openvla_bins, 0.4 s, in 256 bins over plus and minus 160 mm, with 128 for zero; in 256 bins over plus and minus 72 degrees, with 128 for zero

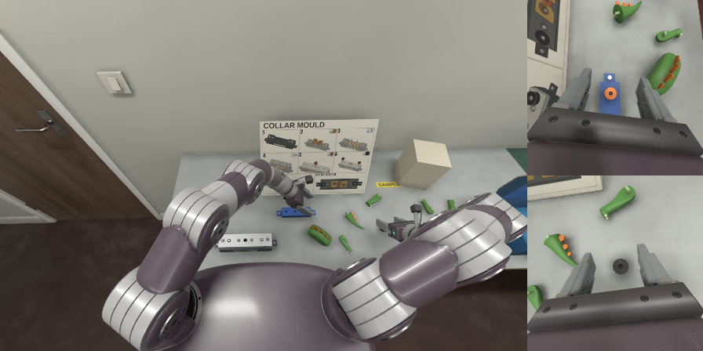R 493 184 911, -9 -11 99, 99 -10 8, 64. L 185 118 935, 67 49 56, -12 81 -57, 69. Base. Camera 920, 0 -57 -82

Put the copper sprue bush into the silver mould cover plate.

128 128 128 128 128 128 175 128 133 134 128 128 128 187 128 128 128
